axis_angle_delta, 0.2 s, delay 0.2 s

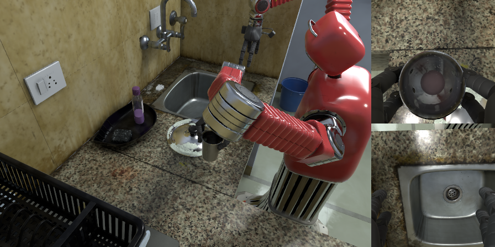R 388 -266 1060, 0 0 -100, 0 100 0, 126, tips 18 -74 147, 18 74 147, -18 74 147, -18 -74 147. L 367 260 981, 2 50 -87, 100 -5 0, 54, tips 19 34 146, 18 -36 146, -18 -35 146, -18 33 146. Camera 192 880 1607, 31 -69 -65, -91 -42 3

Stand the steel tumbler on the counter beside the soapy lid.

right position: 0.0 0.0 0.0; rotation: -0.76 -0.66 -0.02 0.1
left position: -0.6 3.0 -4.1; rotation: 0.96 0.09 0.27 1.3; gripper: 3.9; thumb: -0.1 -2.7 -0.8; index: 0.0 4.0 -1.4; middle: 0.0 3.9 -1.4; ring: 0.0 -3.7 -1.3
